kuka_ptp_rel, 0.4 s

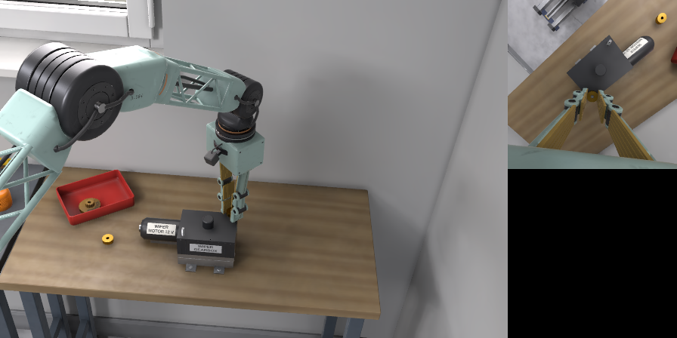R joints 33 55 68 0 57 -165, 847 -534 126, 0 0 -100, 75 67 0, 26. Torso joints 143. Camera -290 -601 1237, 76 1 -65, 6 -100 5

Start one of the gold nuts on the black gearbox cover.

PTP_REL {A1 0.00, A2 -0.03, A3 0.01, A4 0.04, A5 0.05, A6 3.98}
GRIP(0.0)
